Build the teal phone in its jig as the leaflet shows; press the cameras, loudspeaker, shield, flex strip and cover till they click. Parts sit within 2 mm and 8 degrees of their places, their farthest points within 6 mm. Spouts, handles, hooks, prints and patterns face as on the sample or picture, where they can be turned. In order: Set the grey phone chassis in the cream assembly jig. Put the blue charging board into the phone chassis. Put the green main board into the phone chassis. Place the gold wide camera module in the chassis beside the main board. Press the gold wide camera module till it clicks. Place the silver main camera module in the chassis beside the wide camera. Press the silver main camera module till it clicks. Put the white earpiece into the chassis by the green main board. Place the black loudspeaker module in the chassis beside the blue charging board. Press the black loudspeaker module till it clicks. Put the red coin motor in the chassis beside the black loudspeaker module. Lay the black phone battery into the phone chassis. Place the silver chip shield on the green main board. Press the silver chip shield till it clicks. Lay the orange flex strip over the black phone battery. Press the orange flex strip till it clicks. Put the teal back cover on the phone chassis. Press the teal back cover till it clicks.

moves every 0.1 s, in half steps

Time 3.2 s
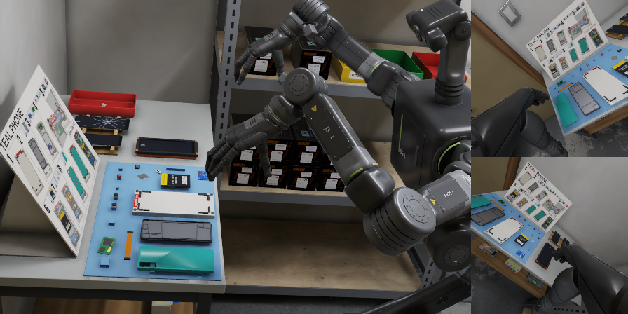C529 R535657642500600500401500488096t515488623i521606624m504606625r487607622l472604602e582641714 L520664535500600500599500511096t515512623i521394624m504394625r487393622l472396602e590652483

R503498499 L503498499
B503500500
B512499500
B525499500
B537498500
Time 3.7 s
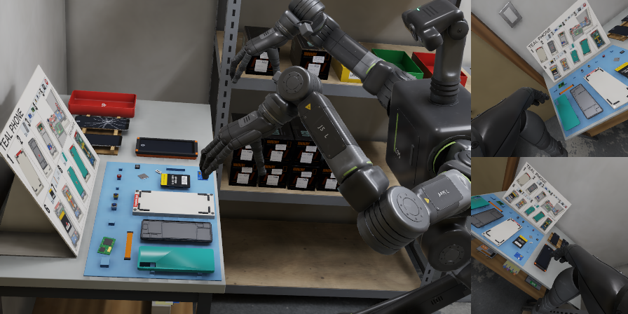C529 R529657641500600500401500488096t515488623i521606624m504606625r487607622l472604602e577641713 L515663534499600500599501511096t515512623i521394624m504394625r487393622l472396602e585652483

B546498499
B553498499
B557498499
B557497500
B556497500
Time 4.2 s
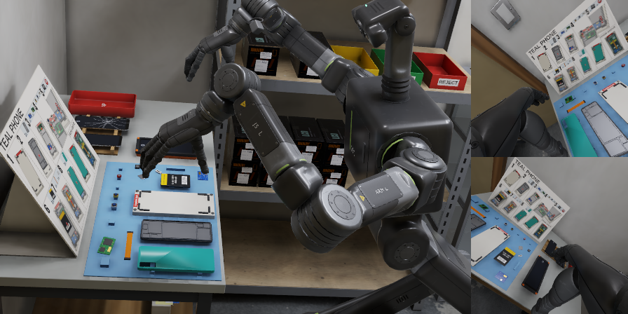C529 R499657639500600500401500489096t515488623i521606624m504606625r487607622l472604602e550641711 L485664532500600500599500511096t515512623i521394624m504394625r487393622l472396602e557652481

B551498500
B543498499
B533499499
B523499500
hold
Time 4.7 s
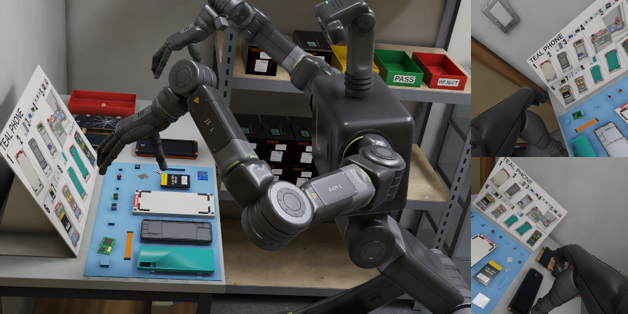C529 R481657638500600500401500489096t515488623i521606624m504606625r487607622l472604602e529641710 L466664531500600500599500511096t515512623i521394624m504394625r487393622l472396602e536652480

hold
hold
hold
hold
hold
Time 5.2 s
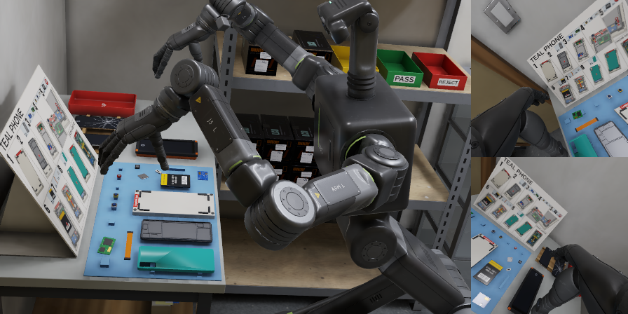C529 R482657638500600500401500489096t515488623i521606624m504606625r487607622l472604602e529641710 L467664531500600500599500511096t515512623i521394624m504394625r487393622l472396602e536652480

hold
hold
hold
hold
hold
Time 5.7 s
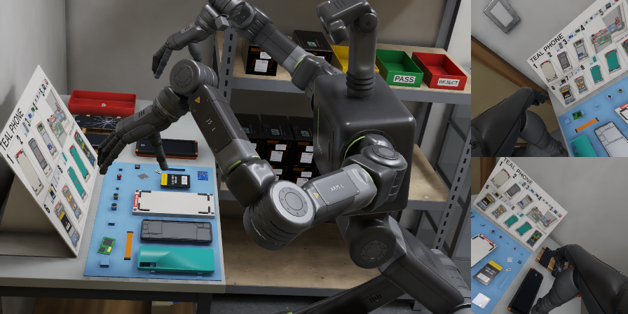C529 R482657639500600500401500489096t515488623i521606624m504606625r487607622l472604602e529641710 L467664531500600500599500511096t515512623i521394624m504394625r487393622l472396602e536652480

hold
Li498500500m500512501r500507501l500501501
Li496500500m500543488r500533498l502518507
Li495500500m501558464r501561474l505549500
Lm502542455r502553453l507562474
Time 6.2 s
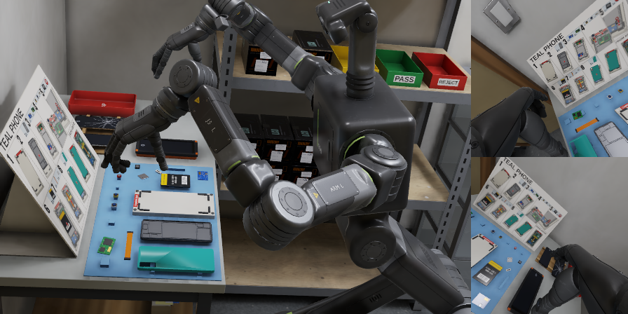C529 R481657639500600500401500489096t515488623i521606624m504606625r487607622l472604602e529641710 L467664531500600500599500511075t515512623i517395624m505448601r490445607l476434607e536652480

Li498500500m502518467r499528453l504541454
Lm501504486r501507475l501514462
Lm500502493r501501493l500500481
Lr501500498l501500497
Lm500500497r501499495l501500497
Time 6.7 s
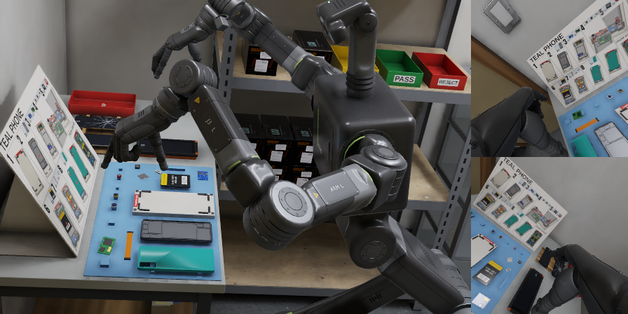C529 R481657638500600500401500489096t515488623i521606624m504606625r487607622l472604602e529641710 L467664531500600500599500511071t515512623i515394624m506457575r490460570l479461562e536652480

L505502503498506499500r500499496
L508512507496516495500r500500498
L513522513494526491500r500500499e501502498
L517532518491538488500e505498496
L523540523490550485500e505498496
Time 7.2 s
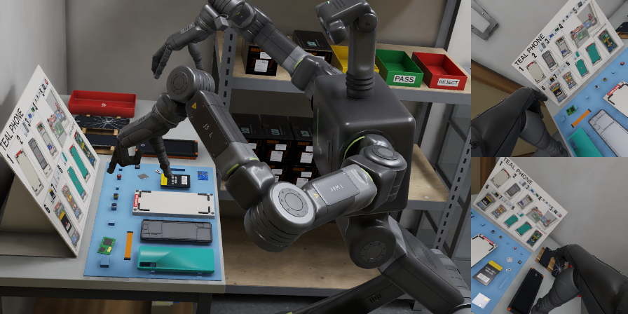C529 R481657638500600500401500489096t515488623i521606624m504606625r487607622l472604602e529641710 L470670534507600494599493489072t515512623i515394624m506456574r490460566l479461560e536653479

L527546526492558483500e506500494
L533552527492564483500e506502494
L534552528495570485500e511500490
L538554530498574487500e511502490
L539552528503574490500e511504490
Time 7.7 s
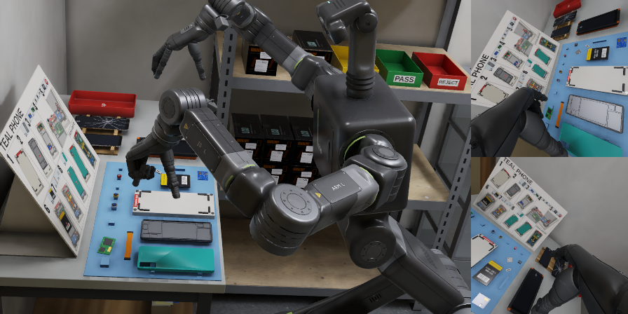C529 R481657639500600500401500489096t515488623i521606624m504606625r487607622l472604602e529641710 L477682541512598483578480441072t515512623i515394624m506456574r490460566l479461560e538653478

L539550528510572492500e511504490
L537544527514566497500e510502492
L533540527516560500500e510502492
L529534525518554501500e510502492
L525528520518546504500e510504492
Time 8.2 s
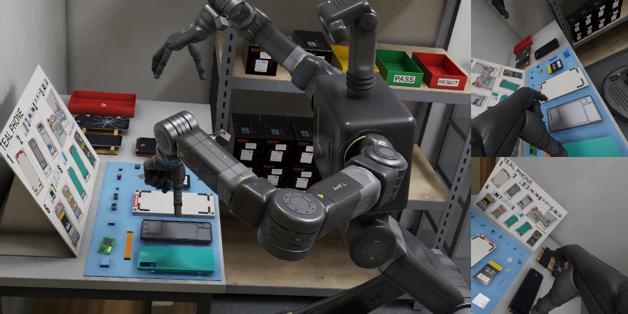C529 R482657638500600500401500489096t515488623i521606624m504606625r487607622l472604602e529641710 L486695549505599489528488405072t515512623i515394624m506456574r490460566l479461560e541653475

L520522517517538506500e505504496
L517516515516530505500e505502496
L512512512512522503500e505500496
L508506507508512502500e505500496
L505502503503506502500
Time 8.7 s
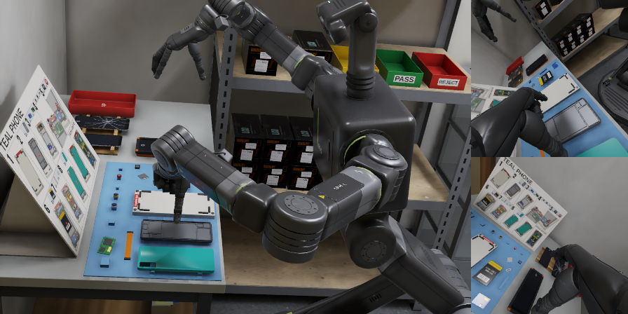C529 R481657638500600500401500489096t515488623i521606624m504606625r487607622l472604602e529641710 L489699552501600500508500400072t515512623i515394624m506456574r490460566l479461560e543653474

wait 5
L503496499
hold
hold
hold
L502512501t500495501i500504501
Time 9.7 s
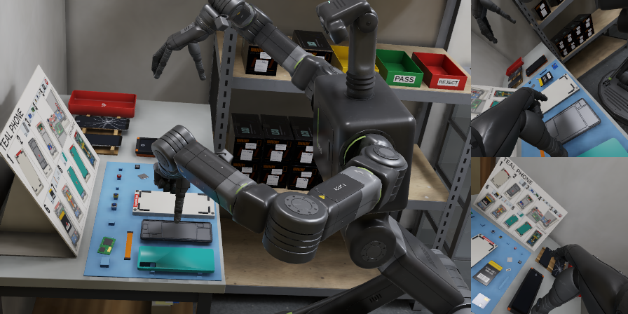C529 R481657638500600500401500489096t515488623i521606624m504606625r487607622l472604602e529641710 L489698552500600500508500400071t515512623i515395624m506456574r490460566l479461560e543654474

L502526501
L503542499t500495501i500504501
L503548499t500496501i500505501
L503544499t500491502i500510502m500500498r500500498l500499498
L503530502t500497501i500503501m500500499r500500499l500500499
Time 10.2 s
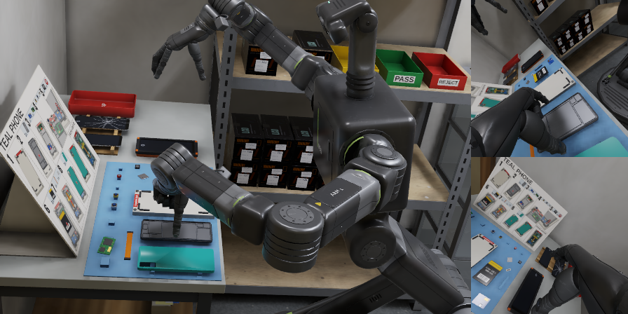C529 R481657638500600500401500489096t515488623i521606624m504606625r487607622l472604602e529641710 L489709552500600500508500400056t515502625i515405626m506456573r490460565l479461559e543658474

L503516502t500501499i500498499m500500501r500501500l500500501
Lm500500501r500500501l500500501
hold
hold
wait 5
L503500499
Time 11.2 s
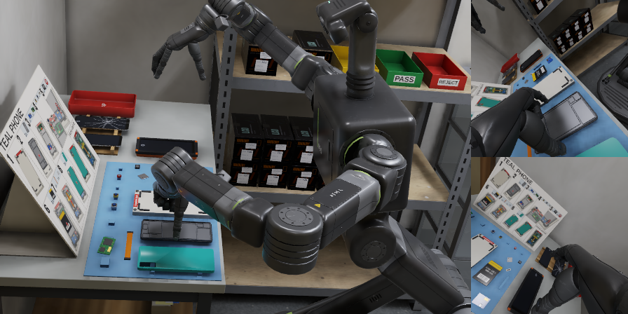C529 R481657638500600500401500489096t515488623i521606624m504606625r487607622l472604602e529641710 L489711552500600500508500400060t515505624i515402625m506456574r490460566l479461560e543659474

L503504499
L503508502
L503510502e500498500
L505510503
L503508502
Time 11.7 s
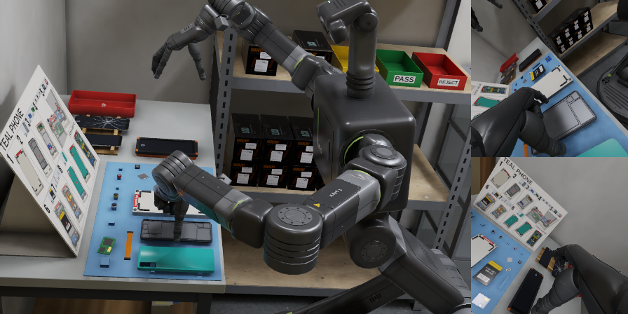C529 R481657638500600500401500489096t515488623i521606624m504606625r487607622l472604602e529641710 L490713553500600500508500400060t515505624i515402625m506456574r490460566l479461560e543659474

L503508499
L501508498
L501510498
L502510501
L502508501
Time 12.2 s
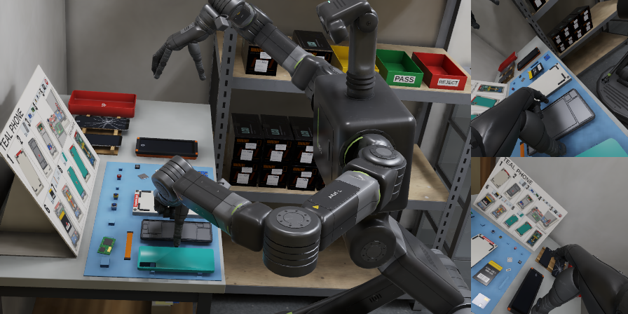C529 R481657638500600500401500489096t515488623i521606624m504606625r487607622l472604602e529641710 L490716553500600500508500400060t515505624i515402625m506456574r490460566l479461560e542661474

L502508501
L501508498
L501508498
L503508499
L503498499
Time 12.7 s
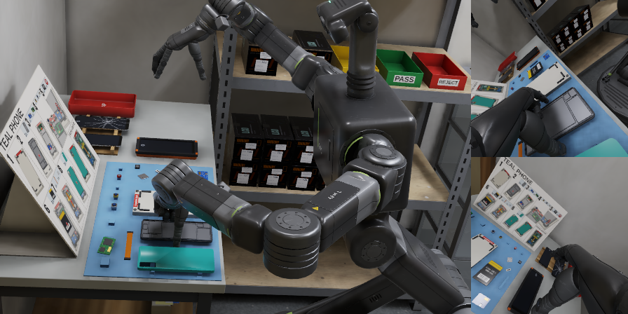C529 R482657638500600500401500489096t515488623i521606624m504606625r487607622l472604602e529641710 L490718553500600500508500400061t515505624i515402625m506456574r490460566l479461560e542662474

Li499500501
hold
hold
hold
Li500501499
L502498501t500494500
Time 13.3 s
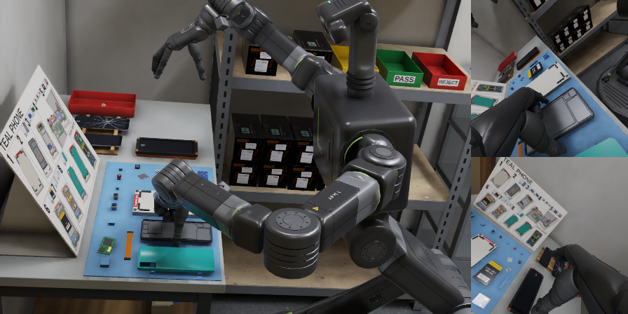C529 R482657638500600500401500489096t515488623i521606624m504606625r487607622l472604602e529641710 L490717553500600500507500400060t515505624i515402626m506456574r490460566l479461560e543662474

L502494501t500493500i501503499
L502492501i500506500
Lt500494500i500507500
Lt500493500i500507500
Li500506500
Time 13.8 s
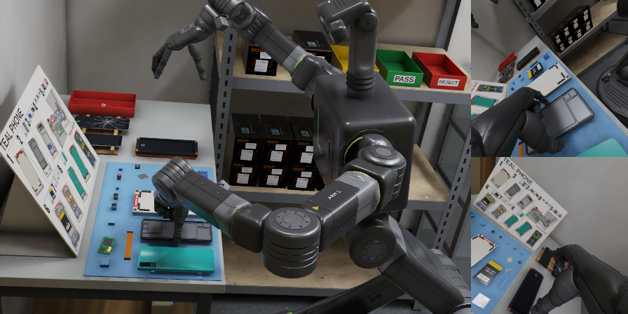C529 R481657638500600500401500489096t515488623i521606624m504606625r487607622l472604602e529641710 L490717553500600500507500400048t515496624i515409625m506456574r490460566l479461560e542661474

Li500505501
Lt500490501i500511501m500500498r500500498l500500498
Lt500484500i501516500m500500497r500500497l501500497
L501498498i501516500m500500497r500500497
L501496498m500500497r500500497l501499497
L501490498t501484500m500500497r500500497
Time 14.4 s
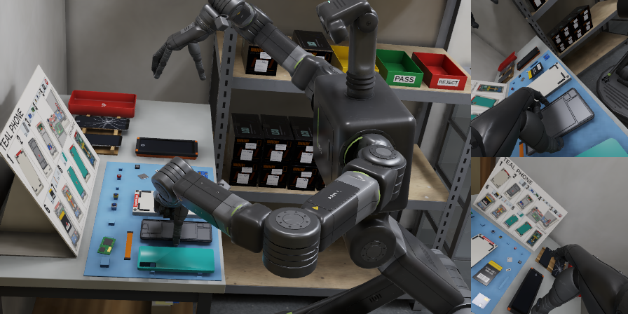C529 R481657638500600500401500489096t515488623i521606624m504606625r487607622l472604602e529641710 L490717553500600500507500400047t515495624i515411625m506456570r490460562l479460556e542661474

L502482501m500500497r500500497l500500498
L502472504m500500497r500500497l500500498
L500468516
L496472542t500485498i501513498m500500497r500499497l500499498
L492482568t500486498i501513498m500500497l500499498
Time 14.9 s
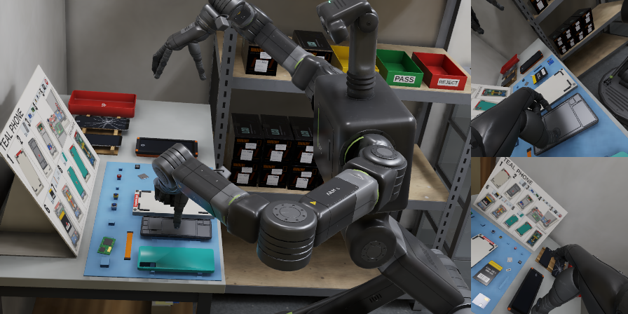C529 R482657638500600500401500489096t515488623i521606624m504606625r487607622l472604602e529641710 L489710558500600500507500400019t516477624i516429624m506456566r491459558l479459553e540659476

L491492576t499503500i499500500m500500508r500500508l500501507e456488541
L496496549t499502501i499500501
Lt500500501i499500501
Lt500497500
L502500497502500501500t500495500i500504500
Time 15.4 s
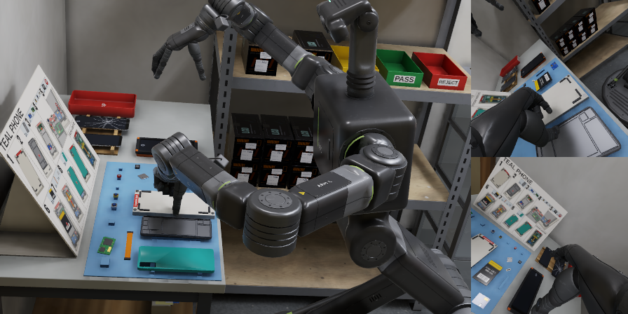C529 R482657639500600500401500489096t515488623i521606624m504606625r487607622l472604602e529641710 L488710567500600500508500400015t515475624i515432625m506456574r491460566l479461560e534657482

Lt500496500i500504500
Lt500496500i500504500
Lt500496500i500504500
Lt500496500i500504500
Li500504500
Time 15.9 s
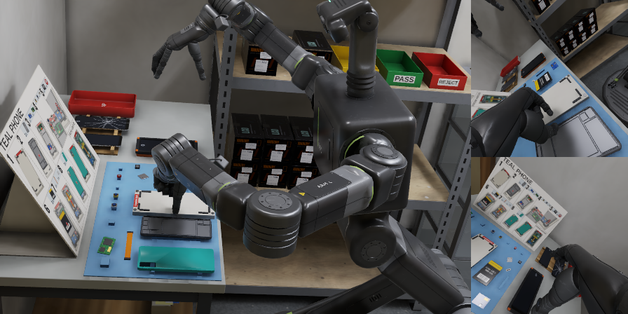C529 R481657639500600500401500489096t515488623i521606624m504606625r487607622l472604602e529641710 L488710567500600500507500400006t516468624i516438625m506456574r491460566l479461560e534658482

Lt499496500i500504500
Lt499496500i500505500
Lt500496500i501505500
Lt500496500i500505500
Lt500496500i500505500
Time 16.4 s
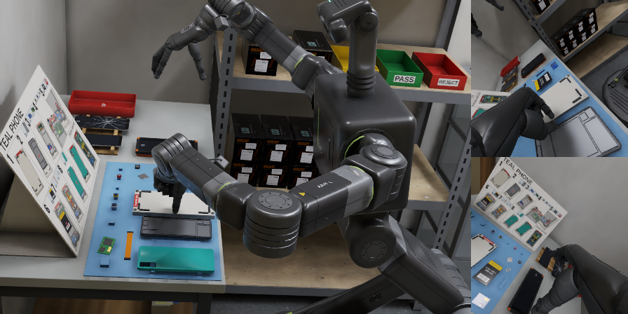C529 R481657639500600500401500489096t515488623i521606624m504606625r487607622l472604602e529641710 L488710567500600500507500400000t515463624i516445626m506456574r491460566l479461560e534658481

Lt500496500i501505500
Lt500504500i500496500
L503492499t500510500i499488499
L502488497t500515500i498481500
L504490486t500517500i499481498
